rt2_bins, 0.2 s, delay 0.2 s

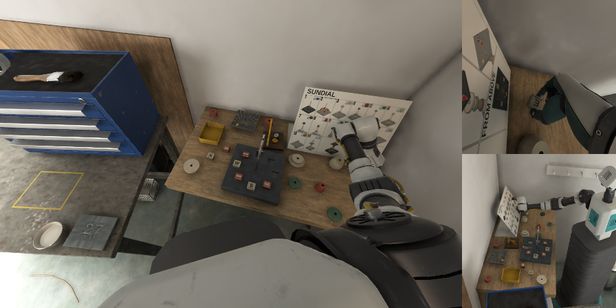R 272 -688 45, 0 0 -100, -84 -54 0, 15, tips 15 24 124, 15 65 125, 6 44 68, -9 40 61, -21 39 55. Base. Camera 62 -24 679, 55 -14 -82, -25 -97 0

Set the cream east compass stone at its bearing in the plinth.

0 141 141 165 128 129 172 253 128 128 128 128 128 128 128 128 127 127 129 127 128 129 127 128 128 128
